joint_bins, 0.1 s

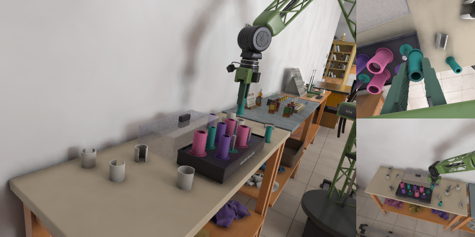R joints -1 46 91 0 43 57, 935 10 150, -1 0 -100, -83 -56 1, 22. Torso joints 654. Base. Camera 1486 743 332, -36 -89 -29, -93 34 11

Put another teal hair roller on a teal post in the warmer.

127 130 125 128 130 129 42 128 128 128 128
